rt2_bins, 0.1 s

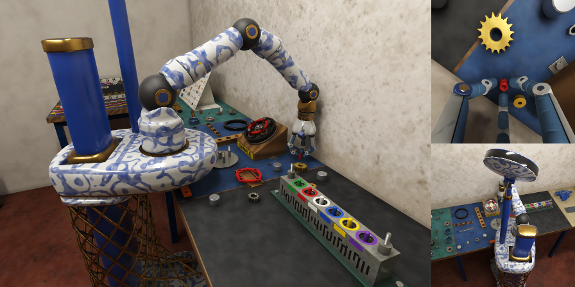R 576 181 28, -1 0 -100, -56 83 0, 25, tips 0 -20 147, 18 10 146, -18 10 147. Base. Camera 219 -753 509, 1 91 -41, 100 -2 -4

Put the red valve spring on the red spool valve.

0 128 128 127 128 128 128 218 128 129 127 126 127 127 131 127 127 128 128 128
